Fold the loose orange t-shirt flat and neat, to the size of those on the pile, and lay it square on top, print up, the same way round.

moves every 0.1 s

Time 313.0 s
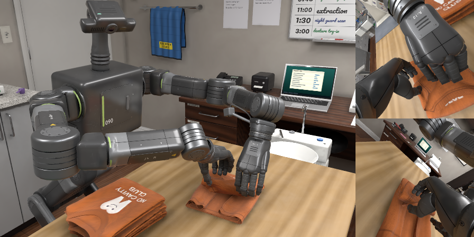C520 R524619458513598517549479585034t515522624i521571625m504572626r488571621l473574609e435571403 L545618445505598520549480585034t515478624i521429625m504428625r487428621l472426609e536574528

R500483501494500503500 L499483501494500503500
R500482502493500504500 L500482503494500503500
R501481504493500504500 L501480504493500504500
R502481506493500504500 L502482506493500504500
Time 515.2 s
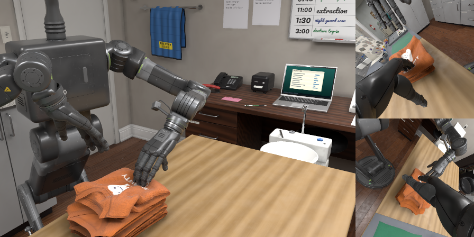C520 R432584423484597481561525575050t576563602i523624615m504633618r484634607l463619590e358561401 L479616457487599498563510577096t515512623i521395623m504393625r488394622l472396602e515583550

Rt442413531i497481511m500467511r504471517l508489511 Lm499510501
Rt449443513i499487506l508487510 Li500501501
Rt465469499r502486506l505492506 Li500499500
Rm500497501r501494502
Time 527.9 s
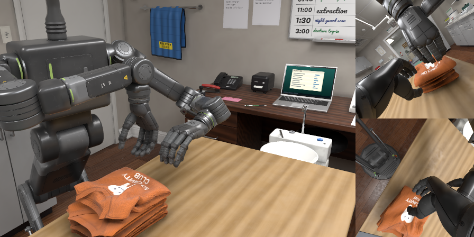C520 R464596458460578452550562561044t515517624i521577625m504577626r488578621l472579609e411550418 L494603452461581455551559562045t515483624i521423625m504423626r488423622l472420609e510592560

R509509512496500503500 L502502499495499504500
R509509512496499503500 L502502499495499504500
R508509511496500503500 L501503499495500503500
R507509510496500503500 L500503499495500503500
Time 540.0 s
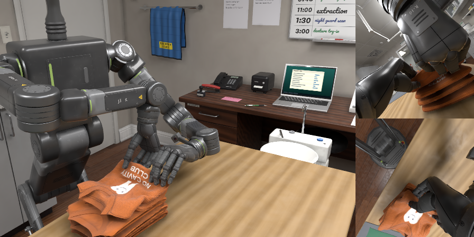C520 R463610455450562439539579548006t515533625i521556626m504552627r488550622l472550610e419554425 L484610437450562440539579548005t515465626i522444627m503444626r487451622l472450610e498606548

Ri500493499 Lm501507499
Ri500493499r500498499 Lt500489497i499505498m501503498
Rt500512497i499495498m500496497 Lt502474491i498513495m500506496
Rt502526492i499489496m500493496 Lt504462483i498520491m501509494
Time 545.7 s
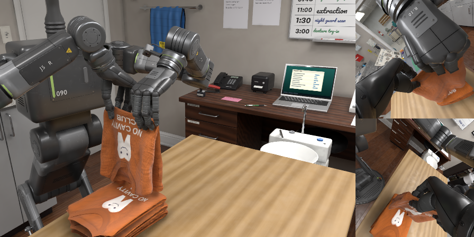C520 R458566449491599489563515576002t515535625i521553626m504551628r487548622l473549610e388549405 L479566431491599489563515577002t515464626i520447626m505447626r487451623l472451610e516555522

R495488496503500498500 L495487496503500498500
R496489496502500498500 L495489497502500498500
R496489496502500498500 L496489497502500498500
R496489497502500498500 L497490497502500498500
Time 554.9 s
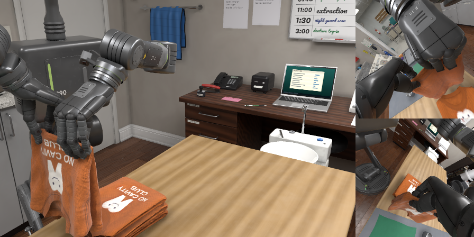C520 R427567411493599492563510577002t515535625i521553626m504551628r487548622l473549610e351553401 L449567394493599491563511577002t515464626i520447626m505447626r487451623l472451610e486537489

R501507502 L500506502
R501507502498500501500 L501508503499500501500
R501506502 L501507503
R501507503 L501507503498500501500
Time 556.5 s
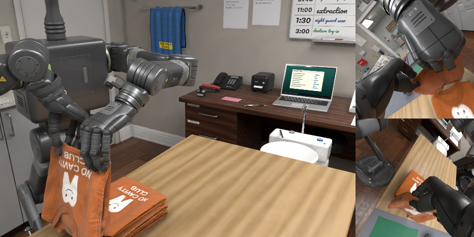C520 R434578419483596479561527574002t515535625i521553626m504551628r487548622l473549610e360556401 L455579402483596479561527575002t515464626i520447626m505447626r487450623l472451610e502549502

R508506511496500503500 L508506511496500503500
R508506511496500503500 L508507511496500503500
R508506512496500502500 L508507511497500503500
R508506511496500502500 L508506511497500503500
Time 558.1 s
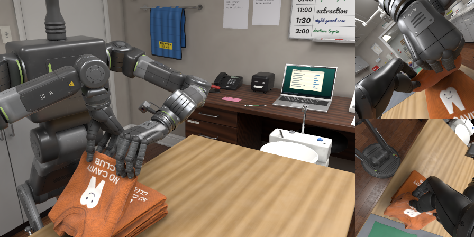C520 R446591434467586460554552566002t515535625i521552626m504551628r487548622l473549610e383557404 L468592417467585459553553566002t515464626i520446626m507447626r487450623l472451610e513572526

R507507511496500503500e516497505 L507508510496500503500
R507508510496500503500e514494504 L506507510496500503500
R506507509496500503500e514492504 L506508510496500503500
R506508510496500503500e515493505 L507508509496500504500
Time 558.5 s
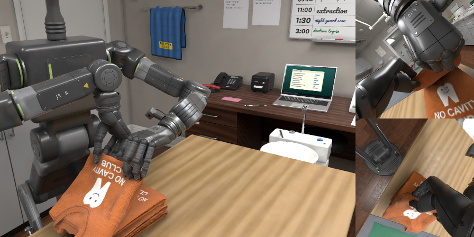C520 R449595437463581455552558563002t515535625i521552626m504551628r487548622l473549610e389555406 L470595421463581454551559563002t515464626i520446626m507447626r487450623l472451610e513579532

R506507509496500503500e516493506 L506508509496500504500
R506507509496500503500e515496506 L506508508496500503500
R505508509496500503500 L506508508496500503500
R505508508496500503500 L506507508496500503500
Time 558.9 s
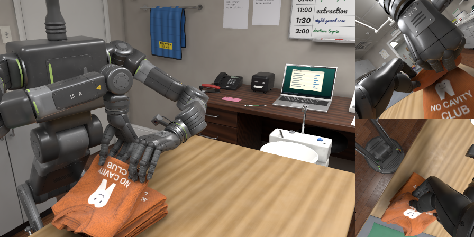C520 R451597440460578451549563560002t515535625i521552626m504551628r487548622l473549610e395553408 L473598423460577450548564560002t515464626i520446626m507447626r487450623l472451610e511585536

R505507508496500503500 L505507508496500503500
R505507508496500503500e514498507 L504508508496500503500e495511509
R505507508496500502500e513494507 L504508507496500503500
R505507507497500502500e513493507 L505507507496500502500
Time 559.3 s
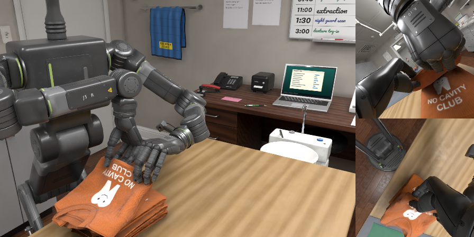C520 R454601443457573446546569556002t515535625i521552626m504551627r487548622l473549610e401553411 L475602426456572446545570556002t515464626i520446626m507447626r487450623l472451610e509590540

R504507506497500502500e511494506 L504507507497500502500
R504506506497500502500e512496507 L504506506497500502500
R503506506497500502500 L503506506498501503500
R503506506498500502500 L503506505498500502500
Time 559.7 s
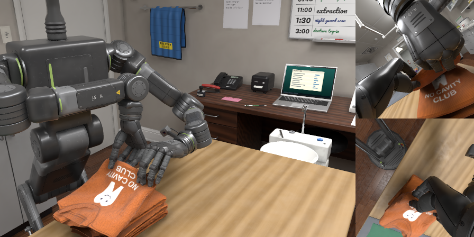C520 R456604445454569444544573553002t515534625i521552626m504551627r487548622l473549610e406551414 L477605429454568443543573553002t515464626i520446626m507447626r487450623l472451610e507594543

R503506505498500502500 L503505505498500502500
R503505505497500501500 L502505505497500502500
R502505505497500501500 L502505505
R502504505498500502500 L502505504498500501500
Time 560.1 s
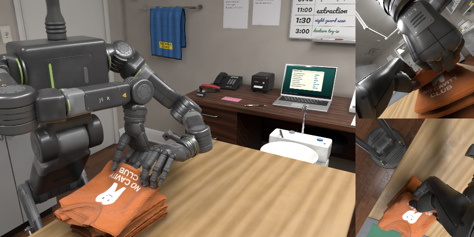C520 R457606447453566441542575551002t515534625i521552626m504551627r487548622l473549610e409552416 L478607430452565441541576551002t515464625i520446626m507447627r487450623l472451610e505598545

R501504504 L502504503498500501500
R500502502499500501500
hold
L499498500
hold
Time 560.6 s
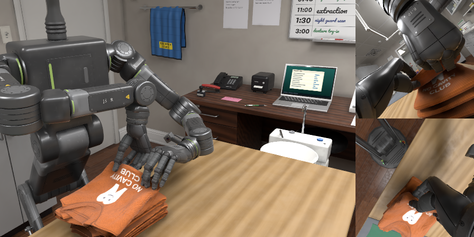C520 R458607448452564441541576550002t515534625i521552626m504551627r487548622l473549610e411553418 L479608431451564440540577550002t515464625i520446626m507447627r487450623l472451610e504599546

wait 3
L498499499
R498499499 L497499499
hold
hold
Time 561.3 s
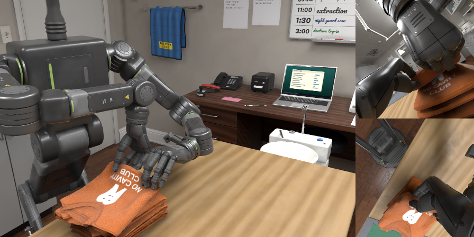C520 R457607448452565441541576550002t515534625i521552626m504551627r487548622l473549610e411553417 L479608431452564440540577550002t515464625i520446626m507447627r487450623l472451610e504599545

R499499501
hold
hold
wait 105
R499499501 L500499501
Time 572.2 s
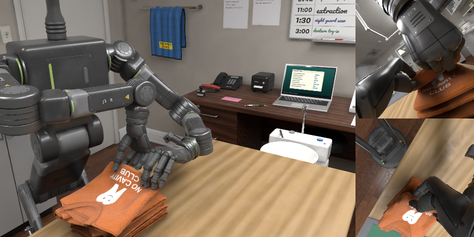C520 R457607448452565441541576550002t515534625i521552626m504551627r487548622l473549610e411553418 L479608431451564440540577550002t515464625i520446626m507447627r487450623l472451610e504599545

R500500502 L501499502
R500500503499500500500 L501499503
R500501503 L501499504
R500501503499500501500 L501499504499500501500
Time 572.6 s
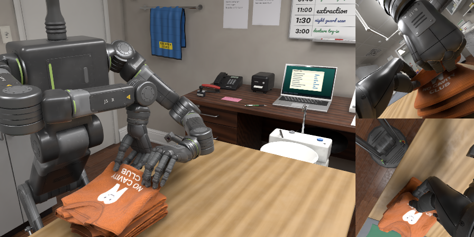C520 R458608449452564440541577549002t515534625i521552626m504551627r487548622l473549610e412553418 L480608432451564440540577549002t515464625i520446626m507447627r487450623l472451610e504599546

R501501504 L502500504
R501501504499500501500 L502501504
R500501504 L502501504
R500501504 L501500504499500500500
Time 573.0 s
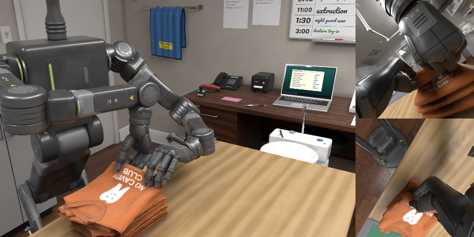C520 R459609450451563440540578549002t515534625i521552626m504551627r487548622l473549610e414553420 L481609433451563440540578549002t515464625i520446626m507447627r487450623l472451610e504600548

R500501503499500500500 L500500503
R500500503499500501500 L500500502499500501500
R500500502 L500500502
hold
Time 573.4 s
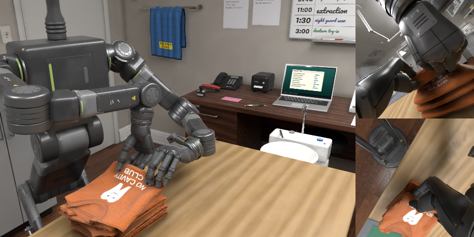C520 R459609451450562439539579548002t515534625i521552626m504551627r487548622l473549610e415554421 L481609434450562439539579548002t515464625i520446626m507447627r487450623l472451610e503601548

L499500501
hold
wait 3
Rt504535483i498481491m501489493r500502500l499503500 Lt504464482i499520491m498511494r500500499l500498500
Rt501515494i500499498m500504497r500508500l497513501 Lt501485493i500502498m498498498r499489501l498490501
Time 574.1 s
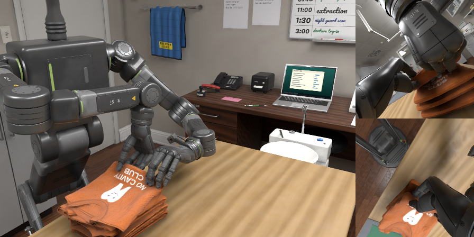C520 R459609451450562439539579548002t515534625i521552626m504551627r487548622l473549610e415554421 L481609434450562439539579548002t515464625i520446626m507447627r487450623l472451610e503601549

Rt500490500i500518500m499518499r499527502l498526501 Lt500510499i501485500m498481500r499478500l498476501
Rt499481499i499523499m498521499r499529501l500523500 Lt499522500i500481500m499476500r500478499l500474500
Rt499476500i499522499m499517499r501520499l502515499 Lt500525500i500482499m499480499r501485499
Rt500486499m500512499r501508498l502508499 Lt500516500i500487499m499490499r501490499l502491499
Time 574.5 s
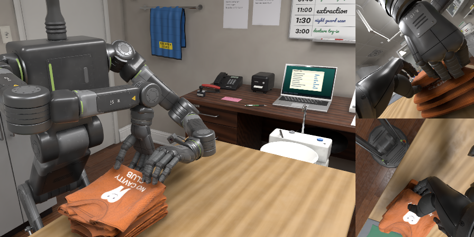C520 R459609451450562439539579548038t515520625i521573626m504572626r487576623l471574610e415554421 L481609434450562439539579548039t515480625i521428626m504424626r487427622l471424610e503601549

Rt500496500i500504500l501505499 Lt500504499i500494499m500498499l501496499
Rm500503500 Lt500499500
Lm500501500r500499500
Rt500501500l500501500
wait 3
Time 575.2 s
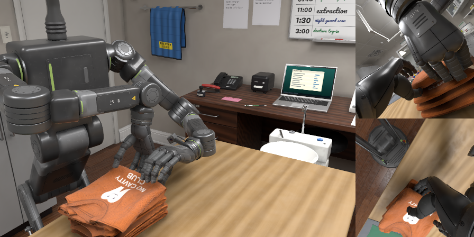C520 R459609451450562439539579548046t515516624i521578625m504578625r487578622l472580609e415554421 L481609434450562439539579548046t515484624i521422625m504422625r487422622l472420609e503601549

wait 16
R501499503 L500499502
R502500505 L502499504
R503500506 L504499506
R504500506 L504499507
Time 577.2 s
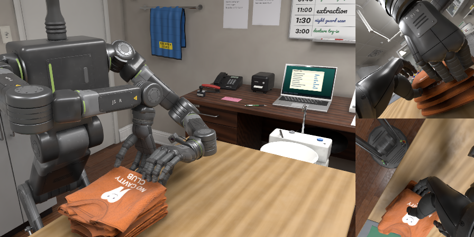C520 R460609453450562439539579548046t515516624i521577625m504578625r487578622l472580609e416554422 L482609436450562439539579548046t515484624i521422625m504422625r487422622l472420609e503601550

R505499507 L504499507
R505499508 L505499508
R505499509 L506499508500501499500e504496506
R506499509 L506499509e504496506
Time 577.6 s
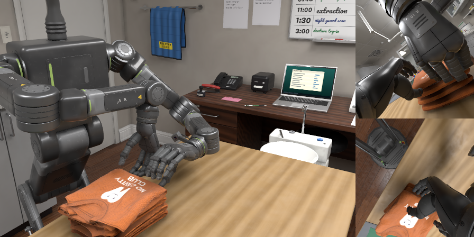C520 R463609456450562439539579548046t515516624i521577625m504578625r487578622l472580609e419554425 L485609439450562439539579548046t515484624i521422625m504422625r487422622l472420609e504600552

R506499509 L506499509e503496507
R507499510500500499500 L507499510
R507499510 L507498510
R507498510 L507498510
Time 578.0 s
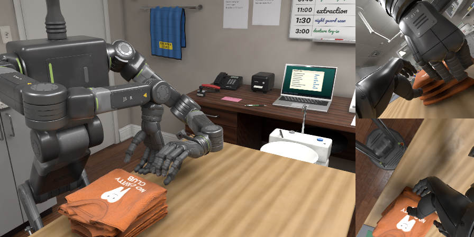C520 R466609460450562439539578548046t515516624i521577625m504578625r487578622l472580609e422554429 L488609443450562439540579548046t515484624i521422625m504422625r487422622l472420609e505599555

R506498510 L507498510501500499500
R506497510501500499500 L506498510
R506497509502500498500 L505497509502500499500
R506496508502500498500 L505496508502500499500
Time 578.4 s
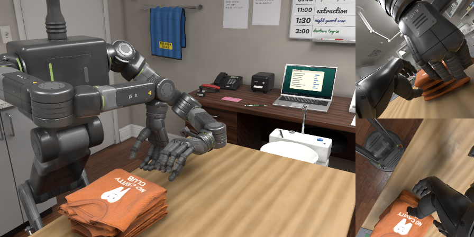C520 R470609464451563440540577549046t515516624i521577625m504578625r487578622l472580609e425554432 L491609447451563440540577549046t515484624i521422625m504422625r487422622l472420609e506598559

R505495508502500498500 L505494507503500498500
R504493507503500497500 L505493507503500497500
R504492507503500497500 L504492507503500497500
R503491506503500498500 L503491506502500498500
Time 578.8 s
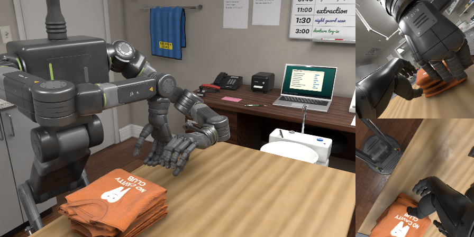C520 R472607466453567442542575551046t515516624i521577625m504578625r487578622l472580609e426554433 L494607449453567442542575551046t515484624i521422625m504422625r487422622l472420609e509595561

R503491505502500498500 L503491505502500498500
R503491504502500498500 L503491505502500498500
R502492504502500498500e502491501 L502492504502500498500
R501493504502500499500e502488501 L502492504
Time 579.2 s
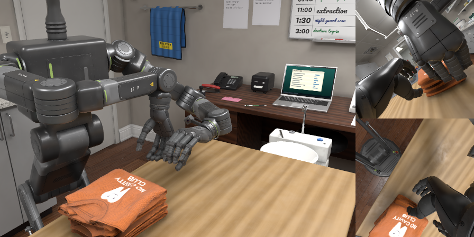C520 R474604469455570444545572554046t515516624i521577625m504578625r487578622l472580609e426552433 L496604452455570445544572554046t515484624i521422625m504422625r487422622l472420609e511592563

L500494502501500499500
R499497501 L499497501
hold
hold
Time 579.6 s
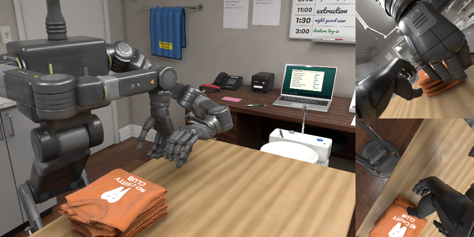C520 R474603469455570445545571554046t515516624i521577625m504578625r487578622l472580609e426550433 L496603452455571445545571554046t515484624i521422625m504422625r487422622l472420609e511591564

hold
R497495498501502499500 L500499498e502497498
R496491496501503498500 L502499496
R495488494501504498500 L504498494500499500500
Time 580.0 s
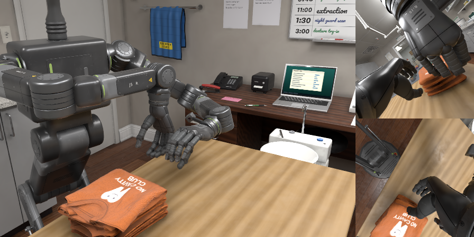C520 R474601468455572447547570554046t515516624i521577625m504578625r487578622l472580609e425549432 L497603452455571445545571555046t515484624i521422625m504422625r487422622l472420609e512590563

R495487494502505498500e494488492 L503498493
R495486494502506498500e492483491 L504498493500498500500
R495486492502506498500e492485491 L504499493
R494486492502506498500 L505499493
